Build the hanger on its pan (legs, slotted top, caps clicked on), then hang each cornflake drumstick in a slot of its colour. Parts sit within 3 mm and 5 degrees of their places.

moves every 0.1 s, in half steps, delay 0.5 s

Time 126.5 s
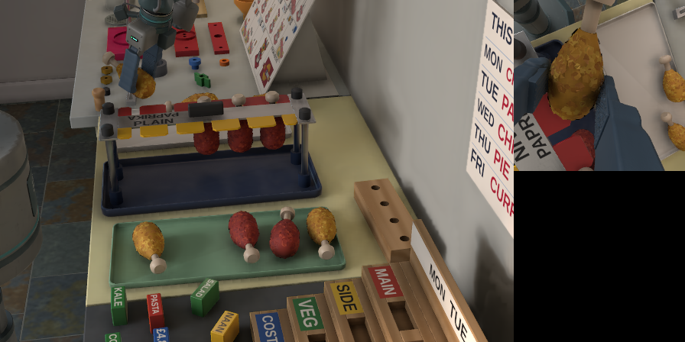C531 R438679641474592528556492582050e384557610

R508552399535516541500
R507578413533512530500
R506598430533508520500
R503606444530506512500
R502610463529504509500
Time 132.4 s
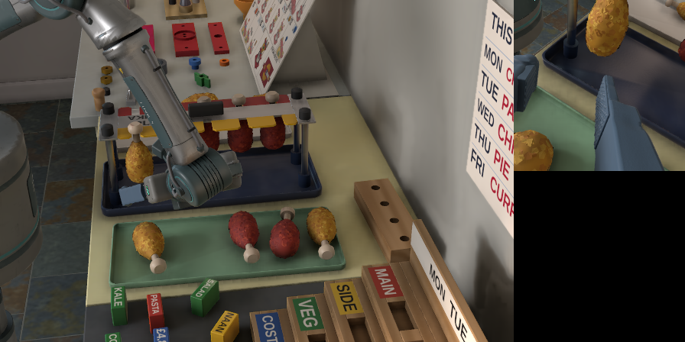C531 R449712582463560571590503544061e421598562

R497516497
hold
hold
R497506503
R497520503500502500500
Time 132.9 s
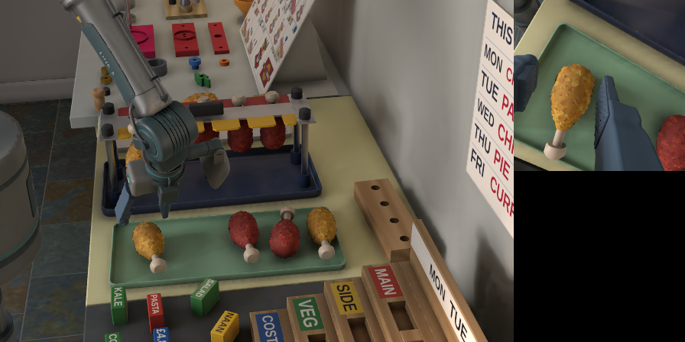C531 R451711563485589543594500534061e408581565

R497536501
R497544501498502499500
R497540501
R495526502498502499485
R494512500500500500500
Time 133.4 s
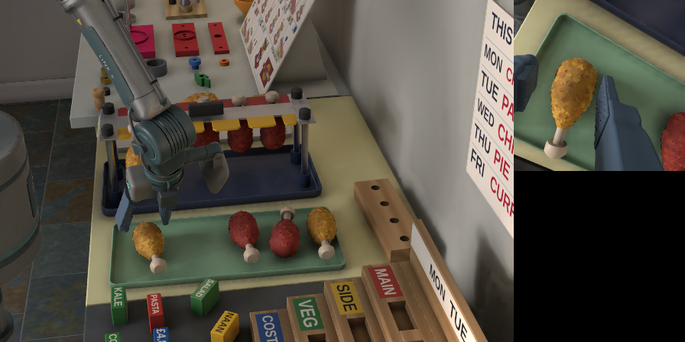C531 R451714562486590541594499534061e409582565

hold
hold
hold
hold
R498498499501500498494
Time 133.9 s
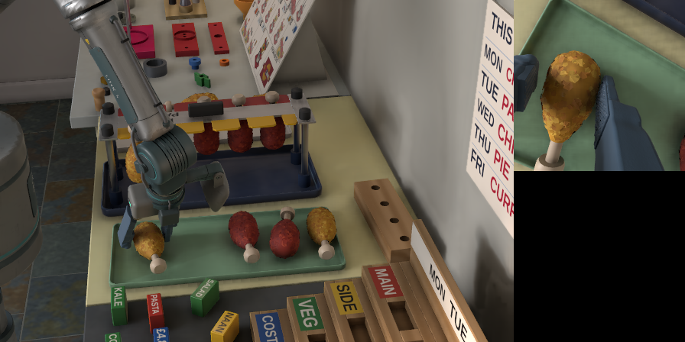C531 R451724562486590541595500532061e413587563

hold
hold
R497484501
R499470502501496498500
R499464510507480492500
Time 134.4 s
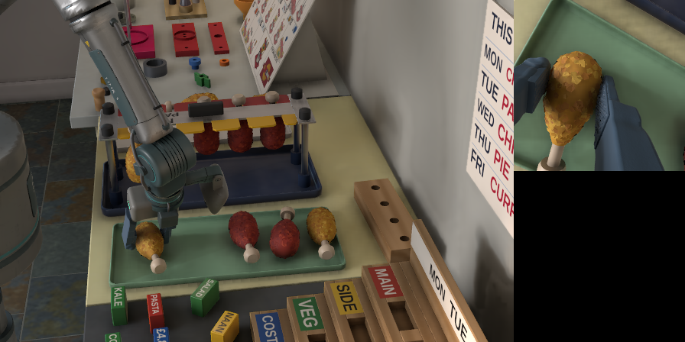C531 R451724562486590541595500533051e413588562

R498470518514458486500
R497480527522440479500
R497490530528432474500
R496496532531430469500
R496494528532428467500
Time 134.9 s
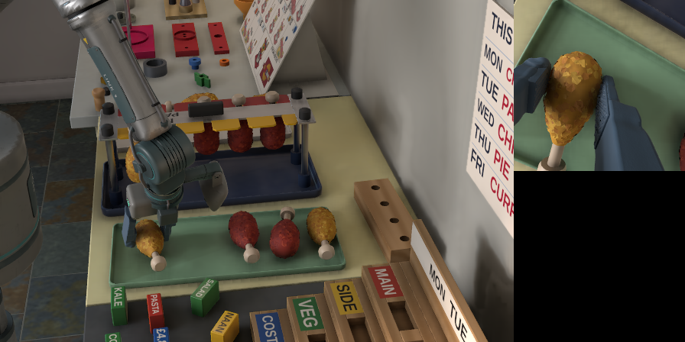C531 R451721562486590541594498535050e412585563

R496490527533430466500
R498488525535430465500
R498486525535432462500
R497484524536434460500
R497480522538436459500
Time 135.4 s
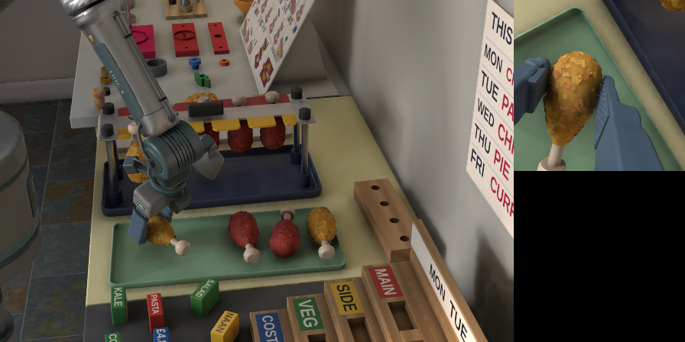C531 R451718568481585550564473572050e414587564

R496480522537436460500
R498480520540438458500
R497480523541440457500
R496482523542442455500
R495484524544444453500
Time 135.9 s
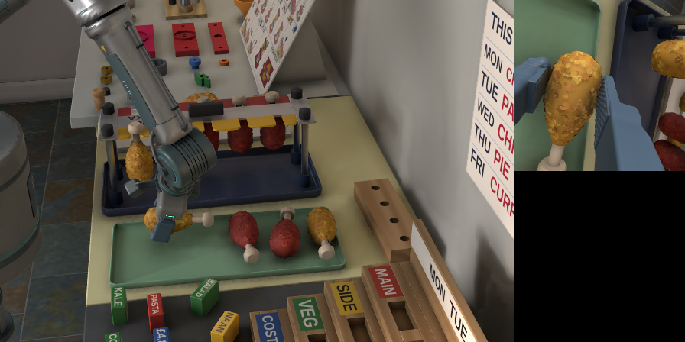C531 R451716575473576560500438579050e417591563

R496486526545446452500
R497490527546448450500
R496494531547452450500
R493496532548454448500
R493500534549456448500
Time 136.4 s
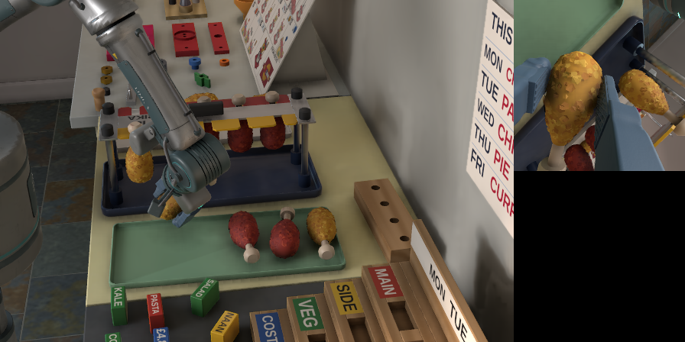C531 R450711580464565567440429537050e420596564

R495502535548458449500
R495502531538468458500
R495500524527478471500
R496496513516490484500
hold
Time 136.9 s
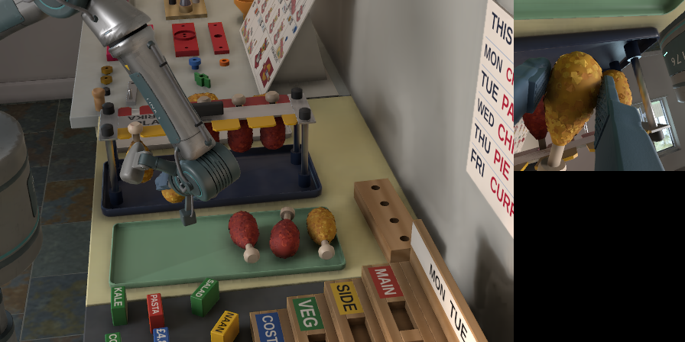C531 R450710587458553574411460477050e424601564

hold
R497498501
R498498503
R495498516
R493496528
